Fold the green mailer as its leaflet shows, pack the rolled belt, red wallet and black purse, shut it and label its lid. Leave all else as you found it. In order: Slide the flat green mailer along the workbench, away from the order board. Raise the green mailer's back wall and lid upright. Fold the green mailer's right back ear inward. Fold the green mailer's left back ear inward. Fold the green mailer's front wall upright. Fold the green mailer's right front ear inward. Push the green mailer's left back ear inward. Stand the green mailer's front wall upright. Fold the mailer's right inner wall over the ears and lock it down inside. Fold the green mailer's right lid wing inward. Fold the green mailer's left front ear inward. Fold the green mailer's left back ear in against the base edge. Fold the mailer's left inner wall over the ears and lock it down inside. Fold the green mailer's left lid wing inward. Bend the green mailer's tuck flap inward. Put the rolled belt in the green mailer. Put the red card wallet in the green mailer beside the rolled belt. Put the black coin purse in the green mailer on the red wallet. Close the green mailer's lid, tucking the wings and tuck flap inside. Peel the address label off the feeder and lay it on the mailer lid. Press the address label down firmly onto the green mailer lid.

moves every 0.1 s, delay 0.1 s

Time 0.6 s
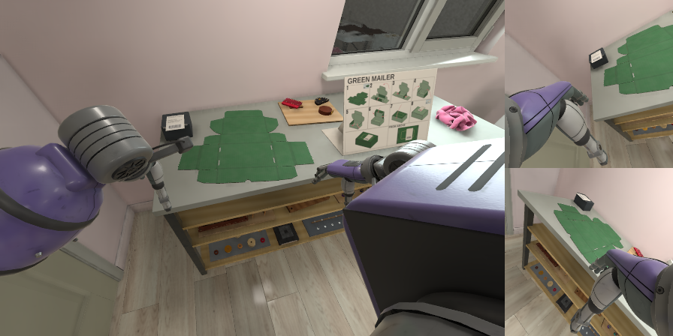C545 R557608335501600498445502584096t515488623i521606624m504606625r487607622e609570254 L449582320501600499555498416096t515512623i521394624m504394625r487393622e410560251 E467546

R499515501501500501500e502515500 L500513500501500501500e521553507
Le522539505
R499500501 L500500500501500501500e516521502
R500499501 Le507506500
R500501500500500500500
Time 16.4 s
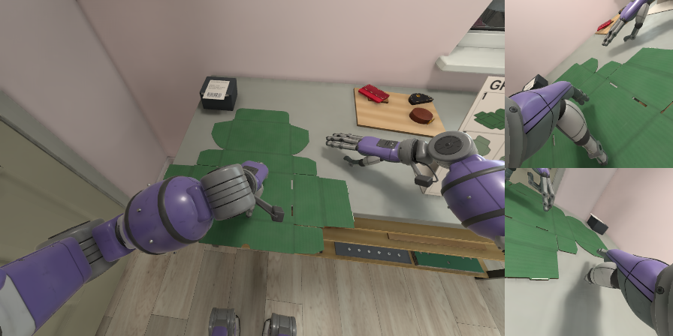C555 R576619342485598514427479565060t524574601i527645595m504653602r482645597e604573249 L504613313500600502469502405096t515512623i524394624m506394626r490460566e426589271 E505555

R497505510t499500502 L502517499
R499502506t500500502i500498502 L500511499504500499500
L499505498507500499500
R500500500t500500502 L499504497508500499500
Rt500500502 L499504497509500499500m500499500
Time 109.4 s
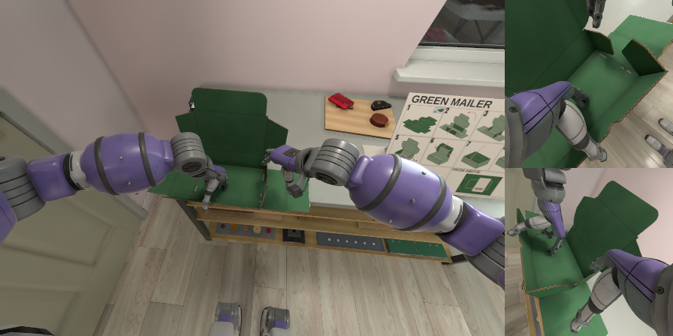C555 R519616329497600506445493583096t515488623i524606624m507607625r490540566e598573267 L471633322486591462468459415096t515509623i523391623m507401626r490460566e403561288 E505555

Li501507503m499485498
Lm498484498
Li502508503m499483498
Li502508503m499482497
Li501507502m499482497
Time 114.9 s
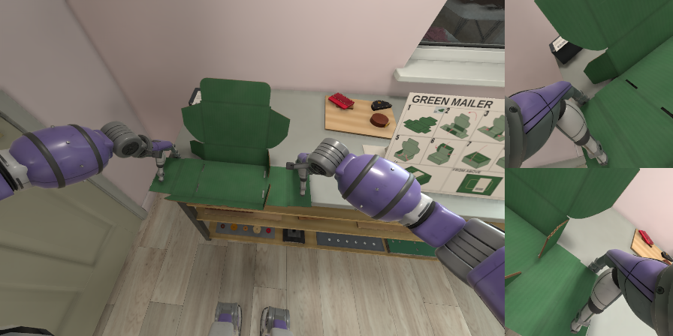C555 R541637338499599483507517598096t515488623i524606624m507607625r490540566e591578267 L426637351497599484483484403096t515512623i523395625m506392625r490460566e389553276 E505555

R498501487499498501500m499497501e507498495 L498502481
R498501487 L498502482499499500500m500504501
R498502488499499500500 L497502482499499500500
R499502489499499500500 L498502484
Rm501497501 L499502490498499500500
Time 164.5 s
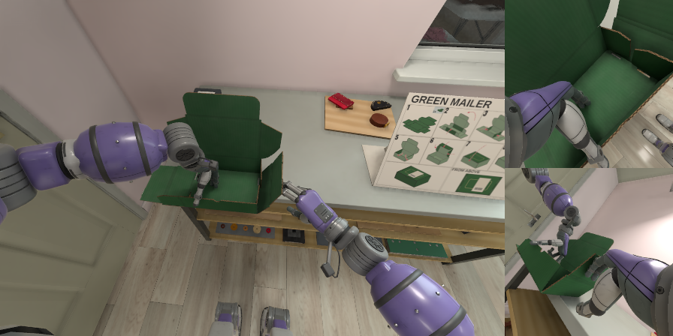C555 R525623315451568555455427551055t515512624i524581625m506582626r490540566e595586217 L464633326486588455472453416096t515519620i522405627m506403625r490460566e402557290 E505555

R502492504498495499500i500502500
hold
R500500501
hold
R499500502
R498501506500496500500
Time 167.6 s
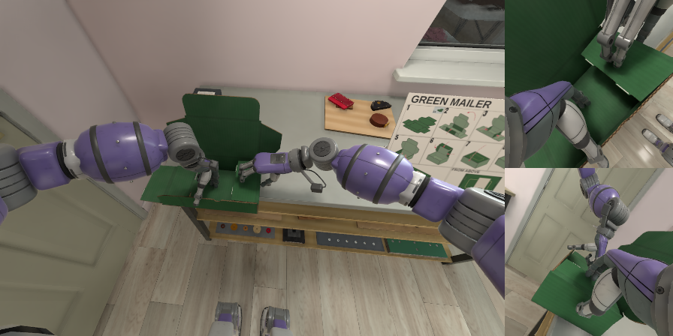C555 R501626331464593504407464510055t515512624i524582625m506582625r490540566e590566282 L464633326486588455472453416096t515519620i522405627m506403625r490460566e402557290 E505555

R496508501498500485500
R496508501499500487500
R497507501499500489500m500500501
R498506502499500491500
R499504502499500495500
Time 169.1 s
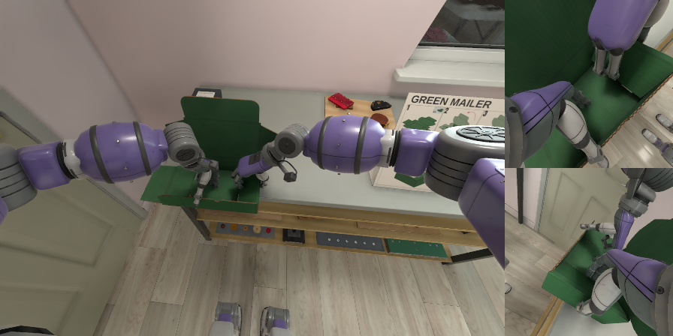C555 R500631331509600499401509510052t515514624i524580625m506582625r490540566e578552297 L464633326486588455472453416096t515519620i522405627m506403625r490460566e402557290 E505555

R501507501499500493500t501508500i500497500m500496500r500500498
R501509501499500492500t501509500i500496500m500495500
R501510501499500493500t501509499i500495499m500495499r500501498
R502511501499500493500t501511498i500494499m500495499
R502511501499500493500t501512498i499494499m500495499
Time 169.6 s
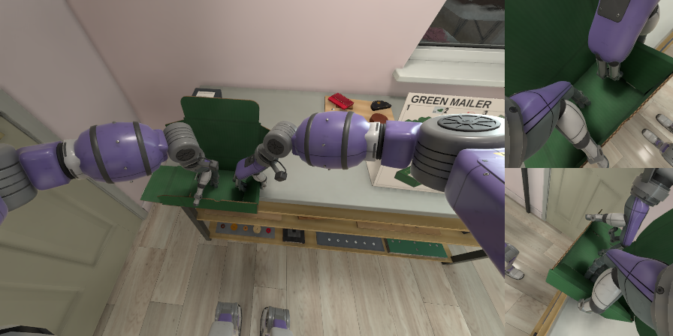C555 R501635331522598498403522510040t515520624i524575625m506576624r490541563e572552300 L464633326486588455472453416096t515519620i522405627m506403625r490460566e402557290 E505555

R501510501499500493500t500512498m500495500r500500499
R501508501499500494500t500512498i500496500m500495500
R500505501500500495500t500513498i500495500m500495500
R500504501500500497500t501513497i500494499m500495499r500500499
Rt501515497i499493499m500494499
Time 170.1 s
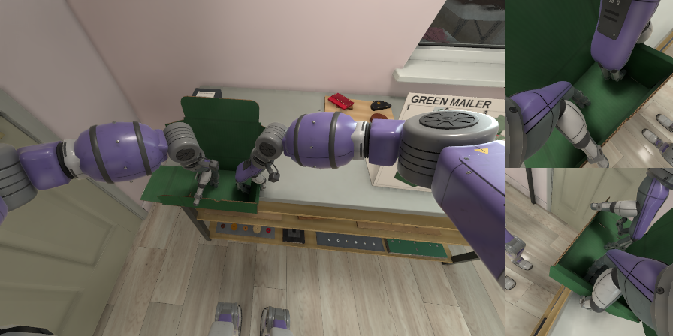C555 R503637331532595497406532510030t515526623i523570624m506571624r490541562e568551301 L464633326486588455472453416096t515519621i522405627m506403625r490460566e402557290 E505555

R501503501499500500500t501516496
R501502501i499493499m499493498
R501501501500500501500t501517496i500492499r500500499
R502499501t501519495i499490498m499491497
R502498501500500501500
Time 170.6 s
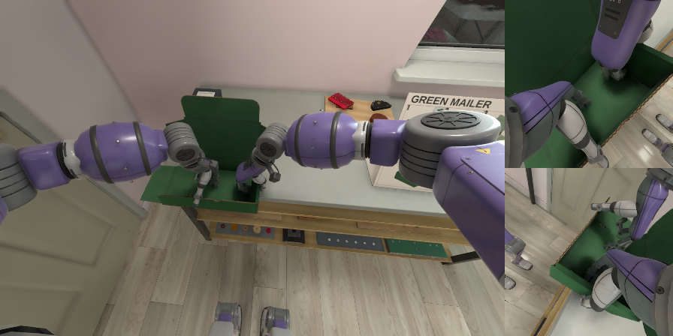C555 R503637330530595497405530510026t515528623i523569625m506570624r490541560e570552300 L464633326486588455472453416096t515519620i522405627m506403625r490460566e402557290 E505555

R500497501t501519494i499488497m500488496
R500498501t501519494i499488497m500487496r500500499
R501501501t502521492i499489497
R500504501500500499500t502523492i499490498m500489497
R500505501500500498500t502524491i499490498m500490496
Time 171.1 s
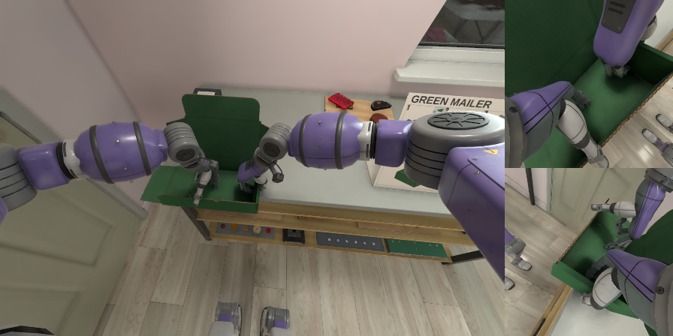C555 R504637330529596497405529510016t515532623i523563624m506563623r490542559e571551300 L464633326486588455472453416096t515519621i522405627m506403625r490460566e402557290 E505555

R501505501t502526490m500490496
Rt502527489i499490497m499490496
R501503501t502528488m499490496
R501502501t503529487i499490496r500500499
R500500501t503530487m500491497
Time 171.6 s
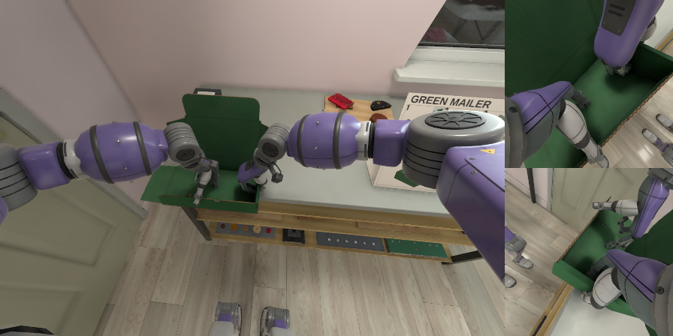C555 R505637330531595498406531510007t515535623i523557623m505557622r490543558e570551300 L464633326486588455472453416096t515519621i522405627m506403625r490460566e402557290 E505555

R500499501500501502500t503531486i499492497m500493497
R500497501500501504500t503532485m500492496
R500496501t503533484i499492497m500491496
R499496502500501503500t504533483i499491496m500491495r500499499
Rt504534482i499490496m499490495
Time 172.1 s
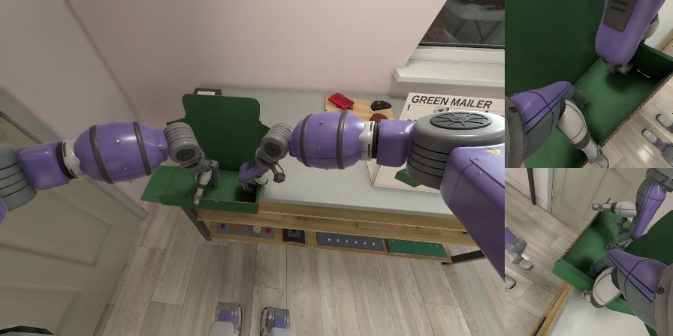C555 R505636330530595497405530509005t515536623i523556623m506556622r490544559e572551300 L464633326486588455472453416096t515519621i522405627m506403625r490460566e402557290 E505555

R499497502t504535481i498490496
Rt504536481m499489494r500499499
R499497502500501502500t504533483i498491496m500490495
R499493502500501505500t502527488i499494498m500493497
R500490502500501507500t501523491i500496499m500495498r500499498
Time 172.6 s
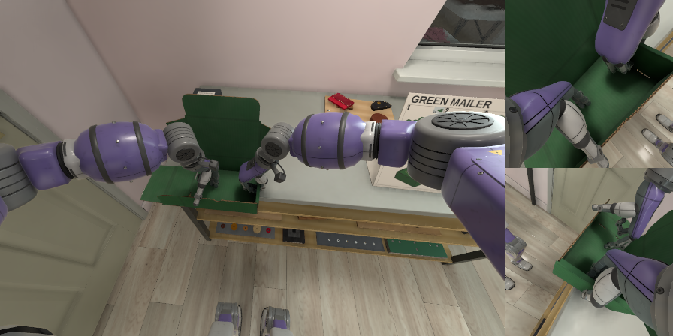C555 R505636330528596498404528509005t515536623i523556623m506556622r490545560e573551299 L464633326486588455472453416096t515519621i522405627m506403625r490460566e402557290 E505555

R500487502501501509500t501519492i500498499m499497498r500499499
R501487502501501511500t503518493i500498499m500499499r500499499
R502488502501501514500t502517493m500501500
R502492501502501516500t502516495i499500500
R501497500502501517500t500514496i499495499m500496499r500499498
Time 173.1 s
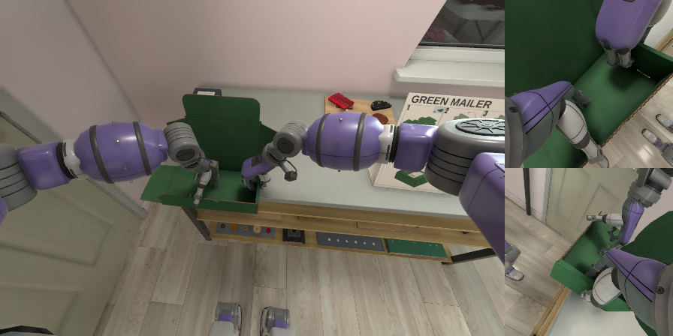C555 R505632330510599499401510510006t516536623i523557624m506557623r490545560e582553294 L464633326486588455472453416096t515519620i522405627m506402625r490460566e402557290 E505555

R500497500501501516500t500512497
R501498500501500514500
R501499501501500511500t501514496m499495499r500499498
R500503501501500507500t501515495
R499508501
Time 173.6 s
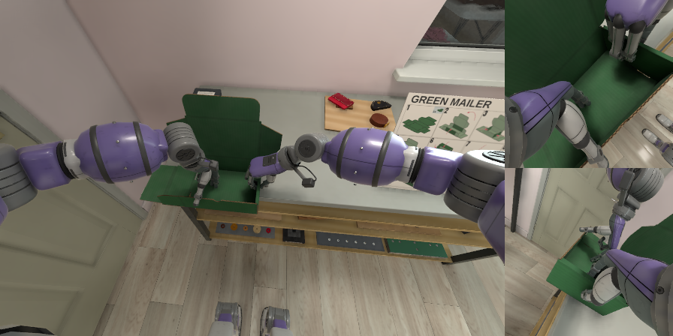C555 R505631330487599502401486511005t515536624i523556624m506556624r490544557e589560287 L464633326486588455472453416096t515519620i522405627m506402625r490460566e402557290 E505555

R498511500t500514495r500500499
R498514500
R498517500m500495498
R499518500t501515495i500497499m500497499
hold
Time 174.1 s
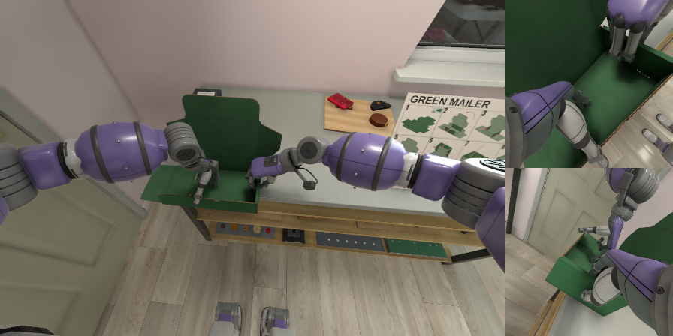C555 R505632331485599504402484510005t516534624i523555624m506555623r489544555e588561287 L464633327486588455472453416096t514518621i522405627m506402625r490460566e402557291 E505555

R499518499
R498517499m500498499
R497516500
R498516499
R500516499
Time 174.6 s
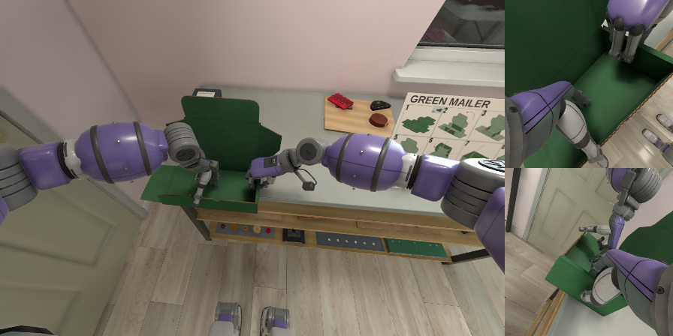C555 R504633331485599505402485510006t516534624i523554623m506555623r490544555e588561287 L464633327486588456472453416096t514518621i522405627m506401625r490460566e402557291 E505555

R502516499
R503516499
R502516499
R499516499
hold
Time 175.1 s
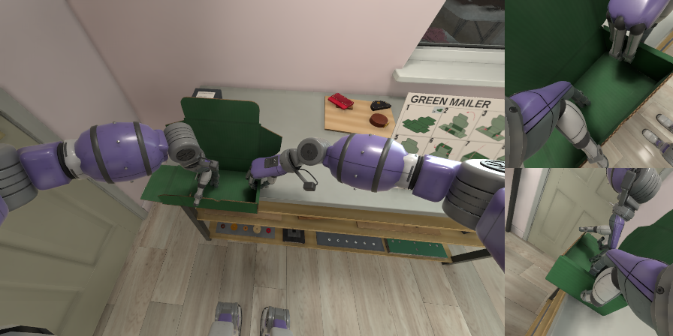C555 R505633331485599505402484510006t516534624i523555624m506555623r489544555e588561287 L464633326486588455472453416096t514518621i522404627m506401625r490460566e402557291 E505555

hold
R500509499t500512497
R500503499t500504499i500499500m500499500
R499498499t500499500i500501500m500501500
R499495499497500499500t500498500
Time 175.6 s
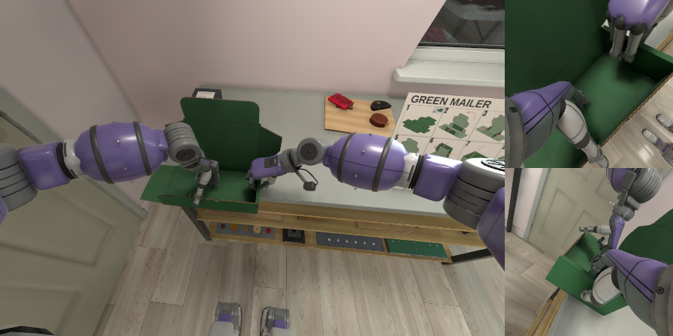C555 R505632330486599503402485510007t516534624i523556624m506556624r489544556e589560287 L464633326486588455472453416096t515519621i522405627m506402625r490460566e402557290 E505555

R499495500498500498500t500498500i500502500m500502500r500500499
R499497500t500498500i500502500m500502500
R499499500499500499500t500495499i500506500m500507500r500499501
R498500500499500498500t500490500i500513501m500513501r500499505
R497500501t500486500i500518501m500518501r500499506
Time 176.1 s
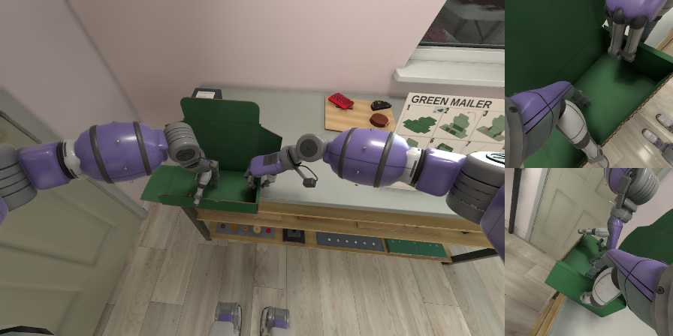C555 R505630330488599502401488511016t515529624i523560624m506561624r490543556e589558288 L464633326486588455472453416096t515519621i522405627m506402625r490460566e402557290 E505555

R497499501t500483500i500521501m500520501r500499505
R499500501500500499500t500482500i500520501m500519501r500499505
Rm500513500r500499504
Rt500492500i500507500r500499504
Rm500503500
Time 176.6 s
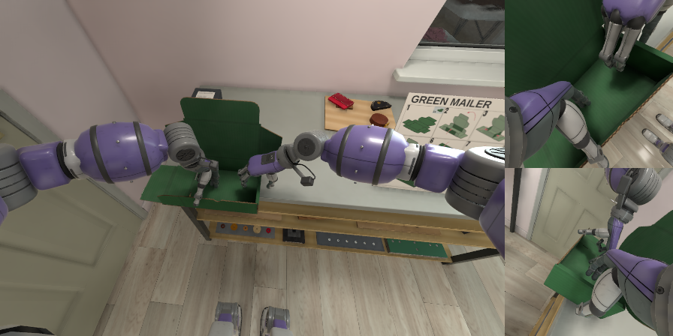C555 R504629330490599502401489510067t515506624i523588626m506588625r490541564e588557289 L464633326486588455472453416096t515519621i522405627m506402625r490460566e402557290 E505555

hold
hold
R499491494
R499481488
R503475485500501502500
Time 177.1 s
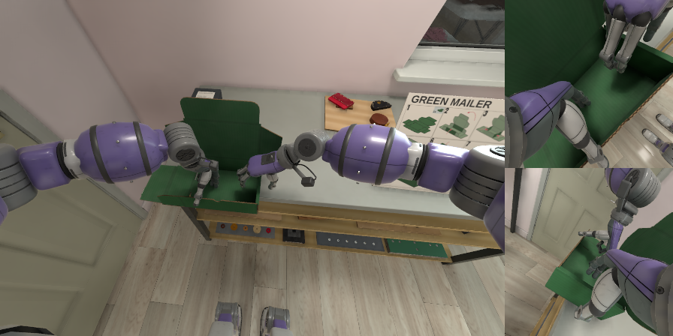C555 R504625327490599502401490510070t515504624i523589626m506589625r490541566e591555289 L464633326486588455472453416096t515519621i522405627m506402625r490460566e402557290 E505555

R509477487501503506500
R519487497502505511500
R528499507503507514500
R533506512503508516500
R534507512504508516500
